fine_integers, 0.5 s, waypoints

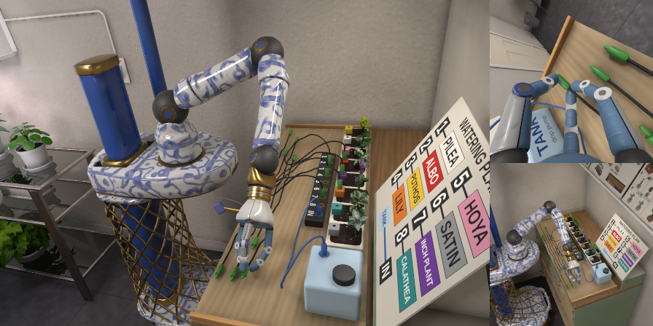R 395 -370 60, -2 -76 -65, 2 65 -76, 17, tips 0 -31 150, 8 4 147, -8 4 147. Base. Camera 622 -910 661, -31 81 -50, 95 29 -11
39506,-37044,5998,-374,-28494,13066,1711,0,-3122,15025,782,433,14735,-843,438,14715,0,0,0

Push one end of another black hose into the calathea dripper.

39477,-37039,5986,-370,-28486,13063,0,0,-1435,14689,650,409,14688,-626,362,14628,37,6,-1
